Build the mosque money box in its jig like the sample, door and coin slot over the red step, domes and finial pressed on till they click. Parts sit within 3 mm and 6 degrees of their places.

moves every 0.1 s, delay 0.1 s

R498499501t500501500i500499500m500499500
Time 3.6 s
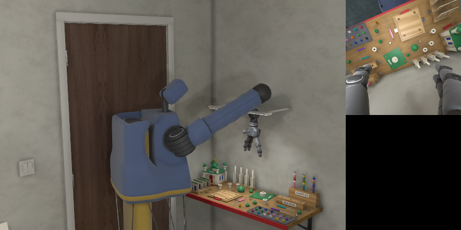C508 R638673991500600500467500595152t500408677i515590678m485590678e627561884

R497493500t500509500i500491500m500491500
R496483498t500512500i500488500m500488500e494488499
R494469496t500511499i500489499m500489499e484471497
R492457494t500508499i500490499m500490499e481465494
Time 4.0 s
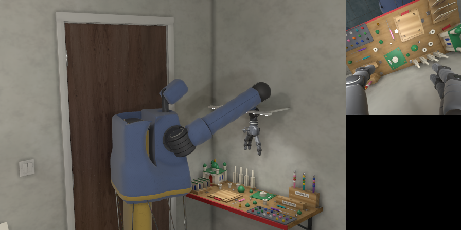C508 R637669990500600500468500595139t500418677i515580679m485580679e626558883

R490448492t500507500i500489500m500489500e483468491
R491444492t500506500i500488500m500488500e484471490
R491443492t500506500i500488500m500488500e479468491
R491443492t500507500i500488500m500488500e470460493
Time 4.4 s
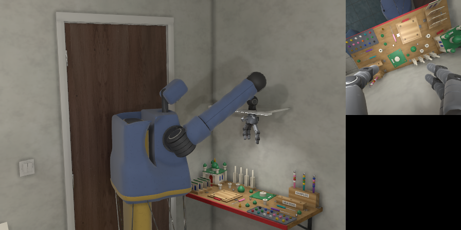C508 R634647986500600501467499595117t500427677i515566678m485566678e618543878

R490442491t500508500i500488500m500488500e468460494
R490442491t500508500i500488500m500488500e464459495
R490443491t500509500i500488500m500488500e462461496
R491443491t500509500i500488500m500488500e465467497
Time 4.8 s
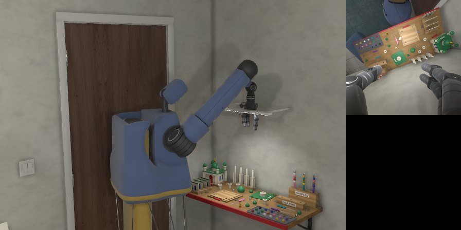C508 R630623982500600501467499595093t500436677i515552678m485552678e604526873

R492443491t500510500i500488500m500488500e466472498
R492443491t500510500i500488500m500488500e458469500
R492445492t500510500i500488500m500488500e457471503
R491449492t500512500i500488500m500488500e463477505
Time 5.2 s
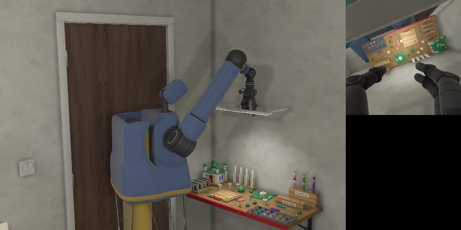C508 R627599978500600501467499594067t500448677i515538678m485538678e588511870

R493459494t500512500i500488500m500488500e472484507
R495471497t500512500i500495500m500495500
R497484499t500512500i500495500m500495500
R498493500t500512500i500496500m500496500
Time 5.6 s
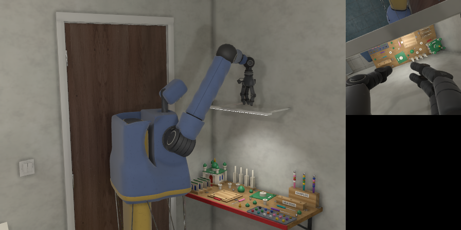C508 R625584976500600501467499594042t500462677i515527678m485527678e575503871

Rt500505500i500499500m500499500
Rt500509497i500491498m500491498
Rt500504500i500499500m500499500
Rt500508498i500494498m500494498
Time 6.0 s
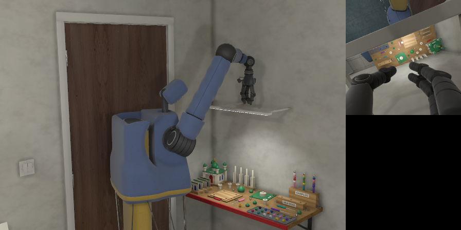C508 R625583975500600500467500595025t500473676i515521677m485521677e573502871

R497499501t500516495i500489496m500489496
R496499502t500500501i500503501m500503501
Ri500506502m500506502
hold
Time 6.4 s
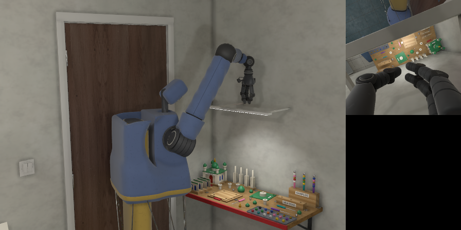C508 R624583976500600500467500594013t500481674i515517676m485517676e573502871

hold
hold
hold
B496499507
B488498520
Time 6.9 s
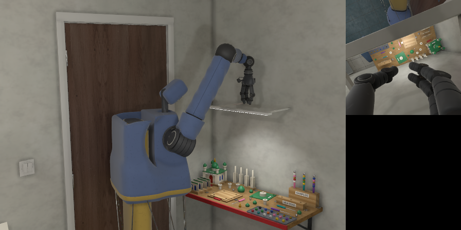C508 R624583976500600500467500594025t500476677i515523678m485523678e573502871

B478497536
B470496549
B464494560
B459493568
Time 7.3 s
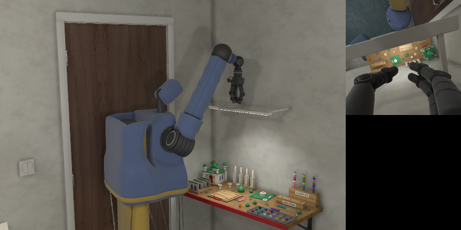C508 R604583988500600500456500590025t500476677i515523678m485523678e567502877

B457492572
B457492572
B458493570
B462494563
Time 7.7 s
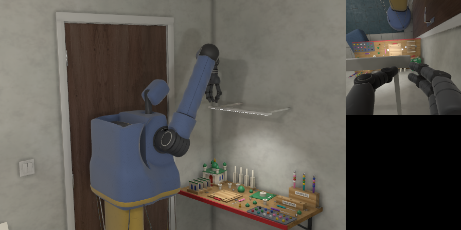C508 R564583999500600500439500579025t500476677i515523678m485523678e552502887

B469495552
B478496537
B486498522
hold
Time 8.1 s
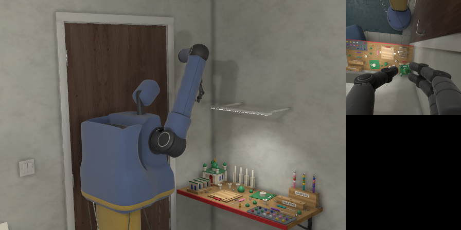C508 R535583999500600500428500569025t500476677i515523678m485523678e537502893

hold
hold
hold
hold
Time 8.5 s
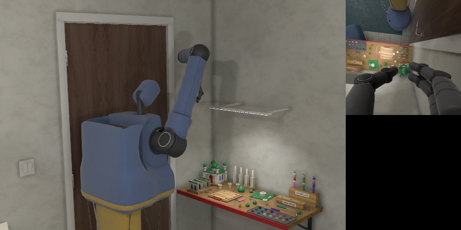C508 R536584999500600500428500569025t500476677i515523678m485523678e537503893

R496499499
R498503500e500505504
R499508501e500510504
R499513500e499515503
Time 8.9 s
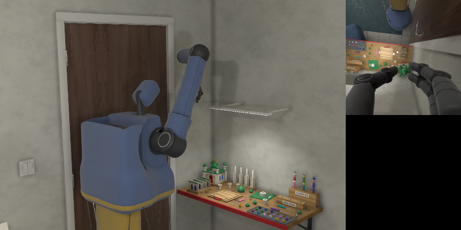C508 R536584999500600500428500569025t500476677i515523678m485523678e538503893

R498516500e499519503
R498520499e501522503
R498523500e504524503
R498525500e504524504
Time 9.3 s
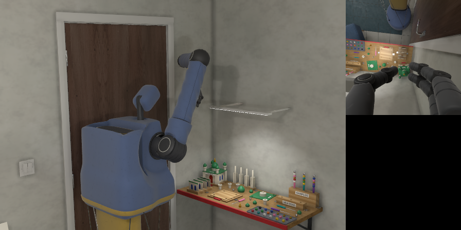C508 R536592999500600500428500569025t500476677i515523678m485523678e538510893

R498523500e503524503
R497521500e501523503
R497520499e500522503
R497518499e499521503
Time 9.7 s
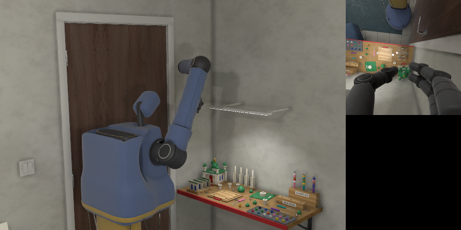C508 R536603999500600500428500569025t500476677i515523678m485523678e539520893

R498519500e500522503
R498519500e499522503
R498521500e500523503
R498519500e499522503
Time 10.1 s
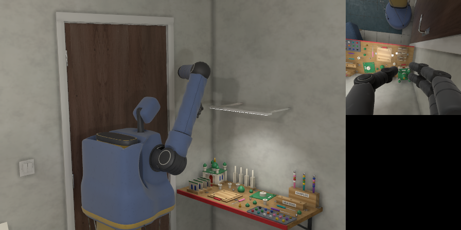C508 R536611999500600500428500569025t500476677i515523678m485523678e539528893

R498520500e501523503
R498519500e500522503
R498519500e499522503
R498519500e499522503
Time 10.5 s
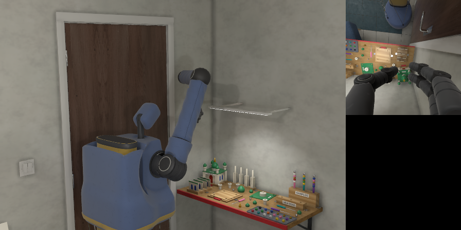C508 R536620999500600500428500569025t500476677i515523678m485523678e539537893

R498520499e501523503
R498521499e501523503
R499521500e500523503
R498521500e500523503
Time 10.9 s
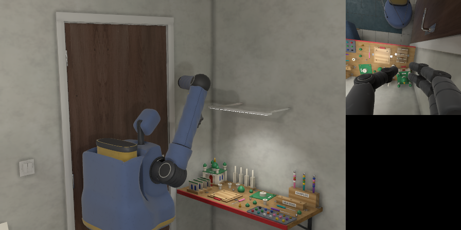C508 R536629999500600500428500569025t500476677i515523678m485523678e539546893

R498521500e500523503
R498519500e499522503
R498519500e499522503
R498520500e500523503
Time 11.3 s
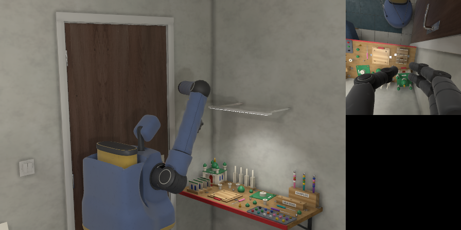C508 R536639999500600500428500569025t500476677i515523678m485523678e539558893

R498519500e499522502
R499515500e496521502
R498511500e495517502
R498506500e497510503
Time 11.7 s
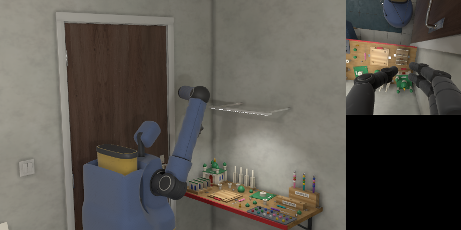C508 R536646999500600500428500569025t500476677i515523678m485523678e538564893

hold
hold
hold
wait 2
R500510500
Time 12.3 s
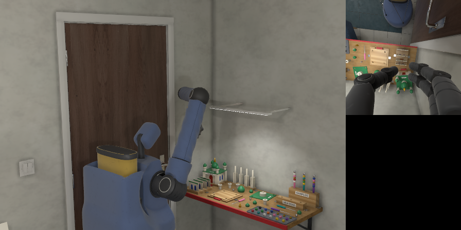C508 R536647999500600500428500569025t500476677i515523678m485523678e537566893

R502522501
R505537502
R506547504
R507555504e536523511
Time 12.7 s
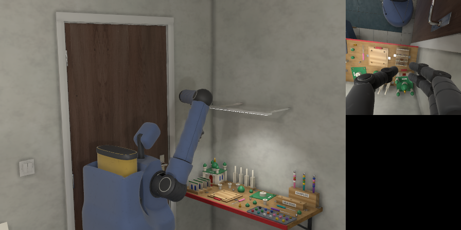C508 R537656999500600500428500569025t500476677i515523678m485523678e545570894

R507556504501500499500
R507557503
R507557503e532528514
R508553504501501500500e526526514
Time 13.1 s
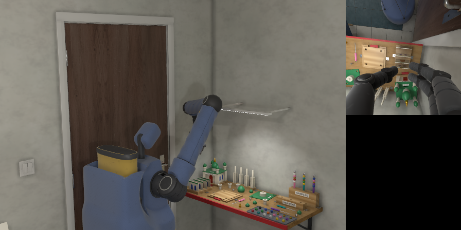C508 R541680999501600500428500569025t500476677i515523678m485523678e559580899

R510546505e521523513
R517535508501500499500
R527525512502500499500
R536514517502501498500
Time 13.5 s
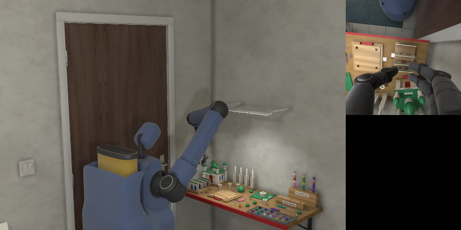C508 R547700999501600501428500570025t500476677i515523678m485523678e568589904

R542505519502502498500
R543500520502501498500e501509510
R542498519502501498500e499508510
R540498518502501497500e499509512
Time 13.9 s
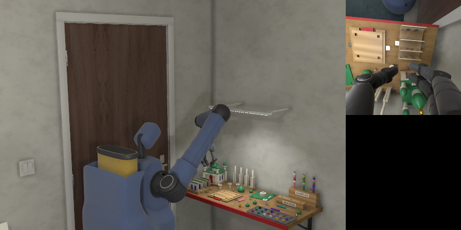C508 R564704999503600503430500571025t500476677i515523678m485523678e570594908

R539499518502501497500e500511513
R540499519502501498500e501514515
R541498519502501498500e507521516
R542498519502501497500e509525518
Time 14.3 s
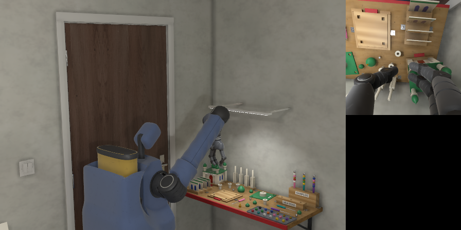C508 R582704999505600505431500572025t500476677i515523678m485523678e570598913

R543500519502501497500e509529521
R541503519502501497500e505528522
R538506518502501497500
R532509516
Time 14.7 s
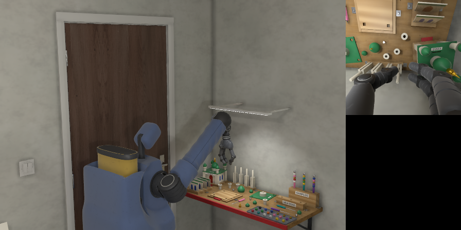C508 R601705999507599508432499573025t500476677i515523678m485523678e574608920

R526511513501501498500
R517512508501501498500
R508511504
R502506501
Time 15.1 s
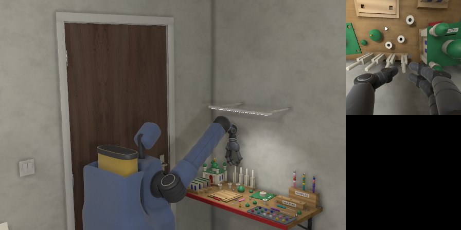C508 R612710999509599509433500574025t500476677i515523678m485523678e573616927

hold
hold
R498500500
R498502500
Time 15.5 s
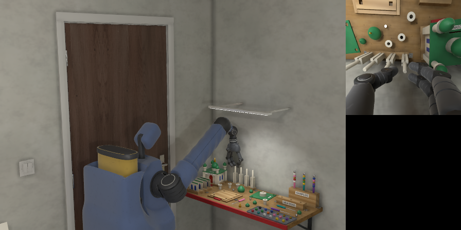C508 R613712999510599509433500574025t500476677i515523678m485523678e574617927

R497504500
R496505501
R496505501
R496505501
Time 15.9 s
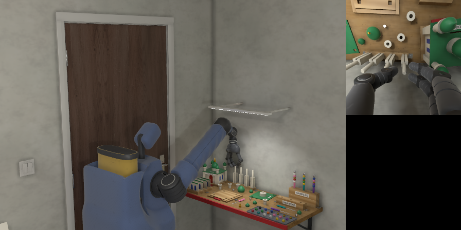C508 R613714999510599509433500574025t500476677i515523678m485523678e575618927

R497503500
R498502500
hold
hold
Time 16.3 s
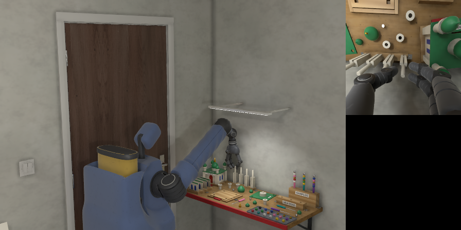C508 R612716999510599509433500574025t500476677i515523678m485523678e575619927

hold
hold
hold
R499498500
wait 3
Rt500506499m500494498
hold
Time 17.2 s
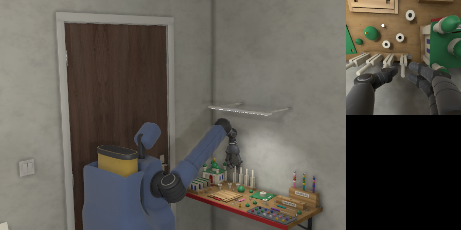C508 R612716999510599509433500574025t500476677i515523678m485523678e575619927

Rt500506499m500494498
Rt500506499m500495499
Rt500506499m500495499
Rt500506499m500495499
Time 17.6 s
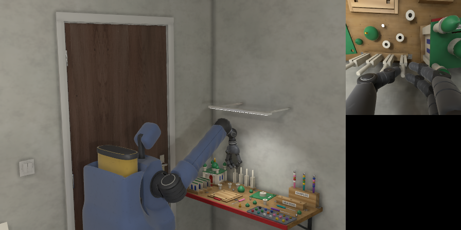C508 R612716999510599509433500574013t500484675i515523678m485516676e575619927

Rt500506499m500495499
Rm500495498
Rt500505499
Rt500505499
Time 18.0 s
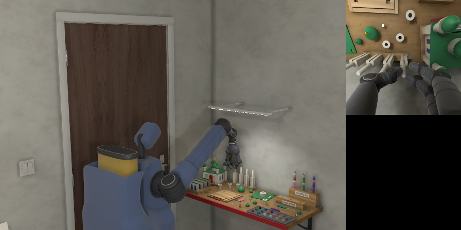C508 R612716999510599509433500574009t500487675i515523678m485514676e575619927

Rt500505499
hold
R498498499m500494498
R498496499
R499492500
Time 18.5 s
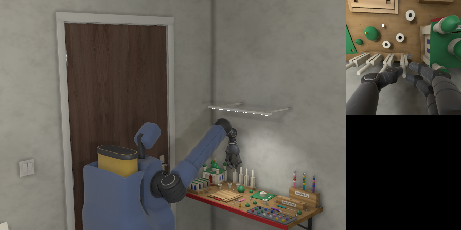C508 R612716999510599509433500574008t500489676i515523678m485515676e575619927

R499488500
R498486500
R498487500
R499491500
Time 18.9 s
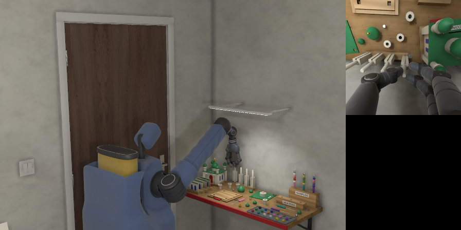C508 R612712999510599509433500574008t500489676i515523678m485515676e574617927

R499495500
hold
hold
R498497497500496500500
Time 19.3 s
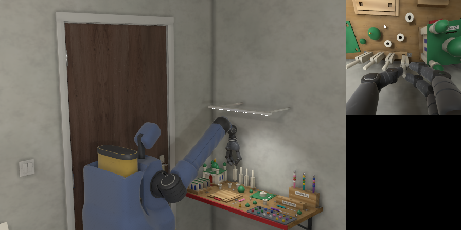C508 R612710999510599509433500574008t500489676i515523678m485515676e573616927

R497495493500491500500
R496496488500484500500e513496486
R494498484500477500500e520498481
R493499479500471500500e523497476
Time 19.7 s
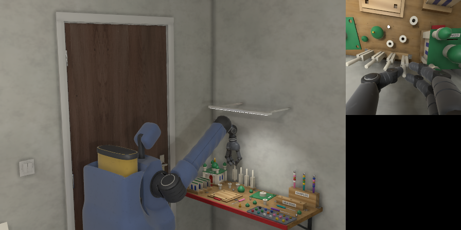C508 R612709999509599510424500565008t500489676i515523678m485515676e576614923

R492499475500468501500e525498473
R491498472500467501500e523495471
R490498471499467501500
R490497470499467500500
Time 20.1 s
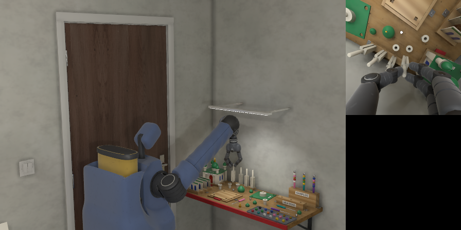C508 R609709999504599513403500525008t500489676i515523678m485515676e586611910

R490498469499467500500e517496473
R491498469500467501500
R491498470499467501500
R490497469499466501500e508494479
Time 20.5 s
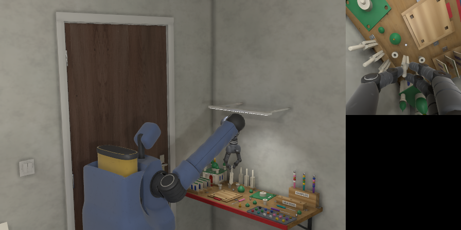C508 R605709999498599513403501477008t500489676i515523678m485515676e592606897

R489497470499466500500e511498479
R490498470500467500500e508496480
R489499470499467500500e507497482
R489500469499467500500e508500484
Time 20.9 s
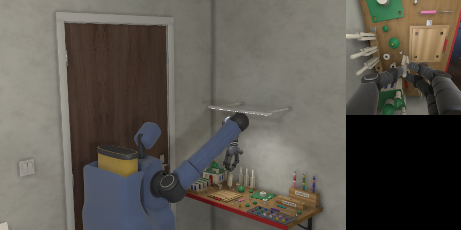C508 R601708999492599510426501433008t500489676i515523678m485515676e596603886

R489501470499467500500e504496485
R489502470499467501500e504497485
R488502470499467500500e506500486
R488502470500467500500e505499486
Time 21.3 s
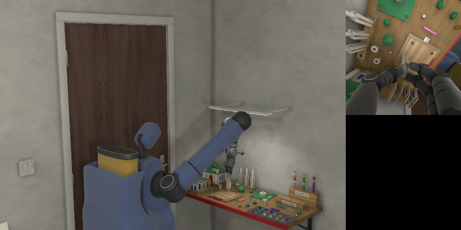C508 R597709993489599505466501406008t500489676i515523678m485515676e598601878

R488502470500466500500e507501486
R488502469499466500500e505499487
R488502470499467500500e499494488
R488501472499467500500e495490489
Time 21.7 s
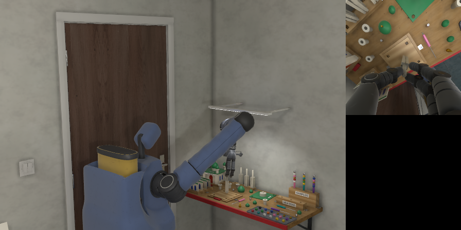C508 R592711980489599499515501401008t500489676i515523678m485515676e600600870

R489499474500467500500e502498489
R491498477500468500500e503499490
R493498480500470500500
R493498485499475500500
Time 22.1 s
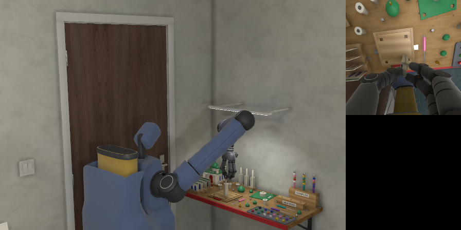C508 R589712968491599495559501419008t500489676i515523678m485515676e600597864

R494500490499482500500
R496505494499491500500
R499507498500497500500
R500504500
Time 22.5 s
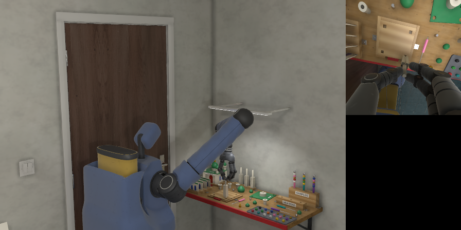C508 R587712963493599492579500438008t500489676i515523678m485515676e598594863

hold
hold
R498498500500499500500
hold
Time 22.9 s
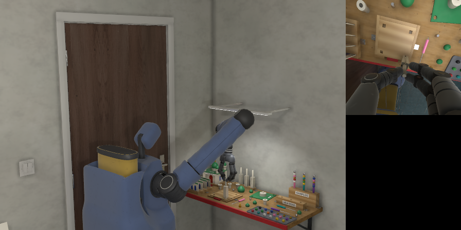C508 R587714963493599492579501439008t500489676i515523678m485515676e599595863

R499498500501498501500
R499498500501497501500
R499498500501497501500
R499498500
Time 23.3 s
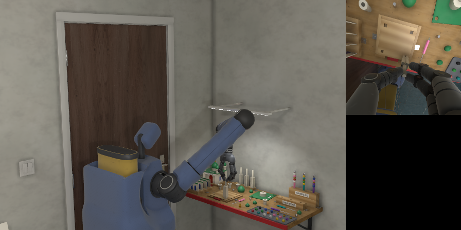C508 R587714963492599493581502441008t500489676i515523678m485515676e599595862

R499498500500499500500
hold
hold
hold
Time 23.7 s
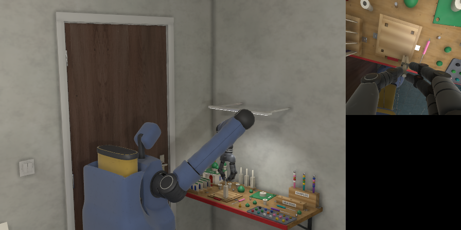C508 R587713963492599493582503443008t500489676i515523678m485515676e599595862

hold
R499498500501500500500
R499498501501499499500
hold
hold
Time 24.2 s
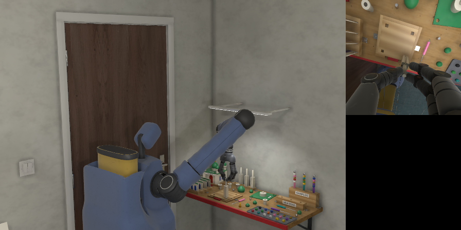C508 R587713964492599494583503444008t500489676i515523678m485515676e599595862

hold
hold
R499499500
hold
hold
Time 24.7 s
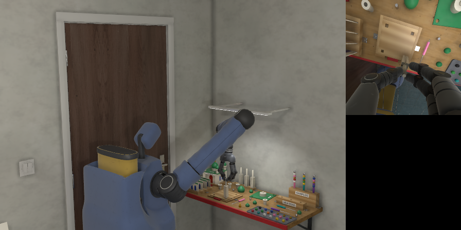C508 R587713964492599493583503444008t500489676i515523678m485515676e599595862

R499500500
R498501500
R498502500
R498503500e509511500
R499504500e512515500
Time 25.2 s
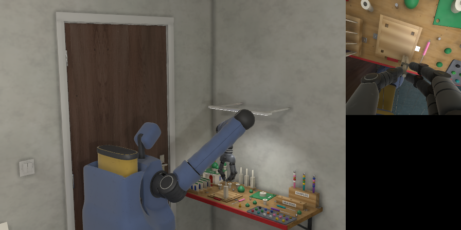C508 R587714964492599493583503444008t500489676i515523678m485515676e599595862

R500504499e511514500
R499502500
R498501500
hold
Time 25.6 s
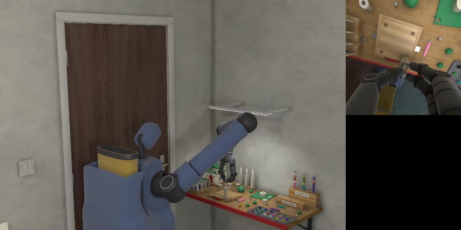C508 R588716964492600494583503444008t500489676i515523678m485515676e603600862

hold
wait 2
Rt500503499m500495498
R498498500t500501500m500498500
R498497500t500499500i500501500m500501500
